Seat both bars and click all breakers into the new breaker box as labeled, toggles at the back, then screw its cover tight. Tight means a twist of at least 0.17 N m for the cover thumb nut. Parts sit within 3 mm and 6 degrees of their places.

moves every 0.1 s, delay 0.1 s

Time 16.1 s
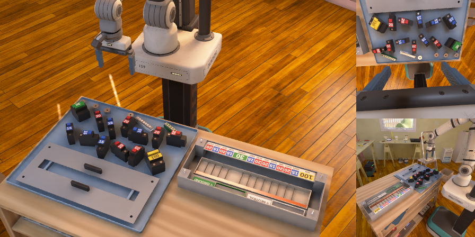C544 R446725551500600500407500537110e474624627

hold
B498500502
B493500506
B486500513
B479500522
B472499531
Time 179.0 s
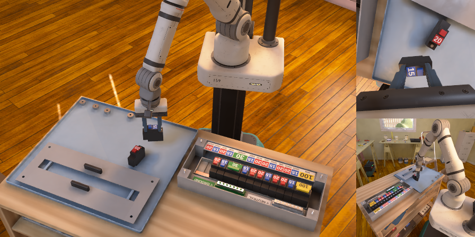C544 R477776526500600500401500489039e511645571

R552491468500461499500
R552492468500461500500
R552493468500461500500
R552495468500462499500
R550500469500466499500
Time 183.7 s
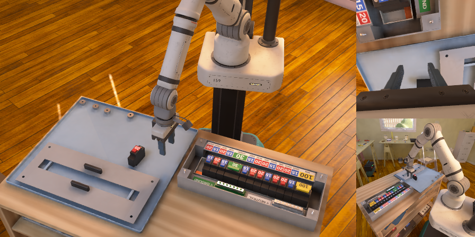C544 R482778507501600500452500412052e515652560

R445502513500503501500
R454503511
R464505508500501500500
R478508505
R489508503
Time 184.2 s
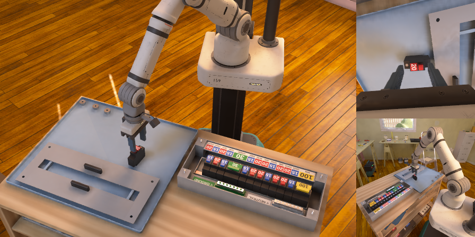C544 R461780512501600500449500414052e504657562

R497505501
hold
R500500500
hold
R500501500
R500507500
R501513500500501500500
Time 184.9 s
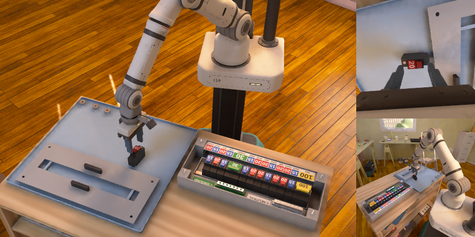C544 R459782513501600500449500414052e502659562

R500516500
R500516500
R500512500
R500508500500500500460
R500503500500500500460
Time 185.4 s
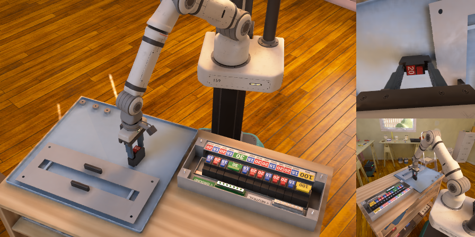C544 R459790512501600500448500414052e500663559

R500501500500500500460
R500500501500500500460
R500500500500500501460
hold
R500499500500500500500
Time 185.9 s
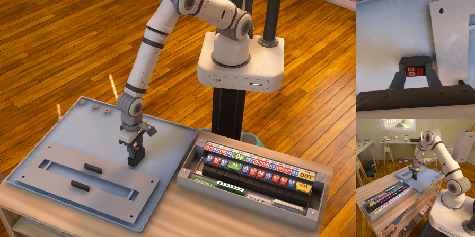C544 R459790512500600500449500414039e500663559

R501492500
R505484499
R518473497500499500500
R531468494500498500500
R544469491500497500500
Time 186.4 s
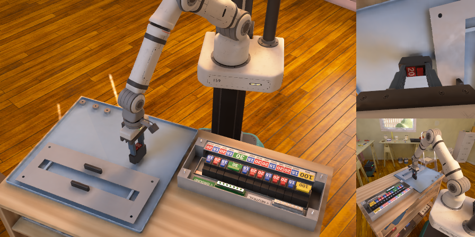C544 R462784512500600500449500414039e503659561

R552475489500496500500
R557481488500496500500
R558485487500496499500
R559489488500496499500
R559493488500496499500
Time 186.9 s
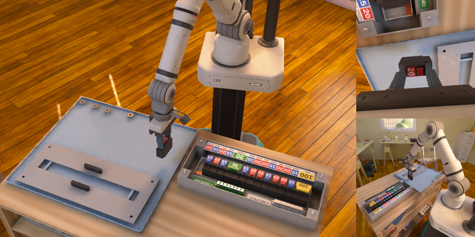C544 R489772507500600500455500411039e520647562

R556501489500496500500
R550509489500497500500
R537519492
R524524495500499499500
R511521498
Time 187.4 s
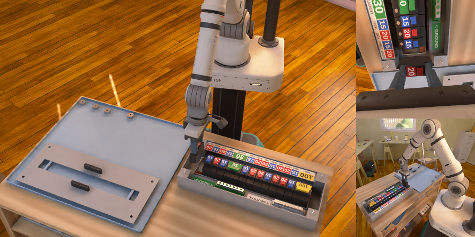C544 R515775501500600500460500409039e533646558

R504514500
R501507501
R500502500
hold
hold
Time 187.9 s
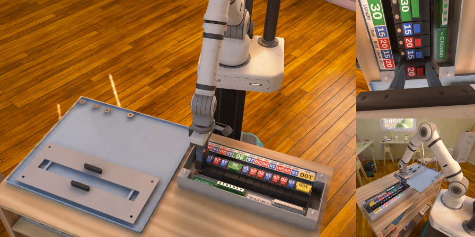C544 R518782501500600500460500408039e534649554

hold
R501501500
R501504500
R501506500
R500508500
R500509500
R500510500
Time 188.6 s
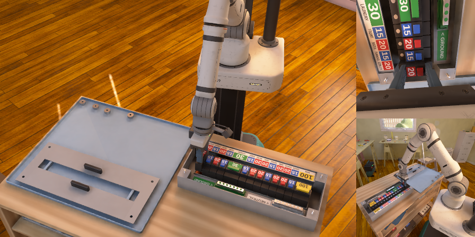C544 R518784501500600500460500408039e533651553

R500509500
R500509500
R500509501
R500511501499500500500
R500515500
